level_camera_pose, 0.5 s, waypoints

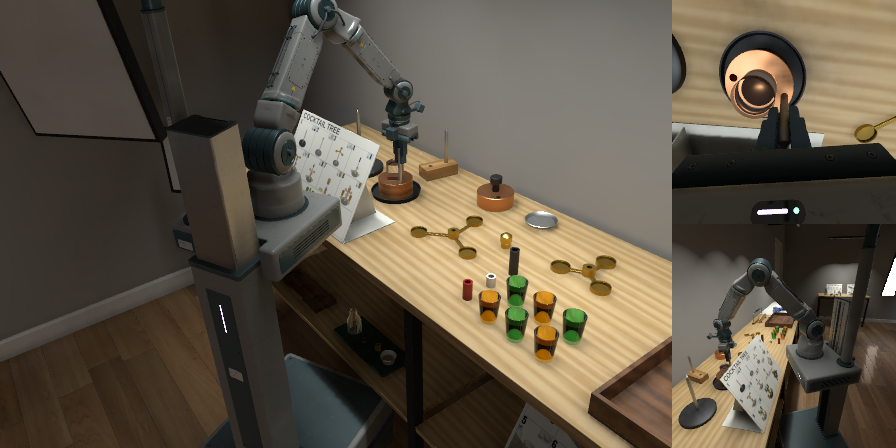R 137 783 1719, 0 100 0, 69 0 -73, 11. Base. Camera 923, -4 50 86, 100 8 0
R534696680500600500569500427011 B500500500

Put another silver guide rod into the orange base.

R534693680500600500569500428046
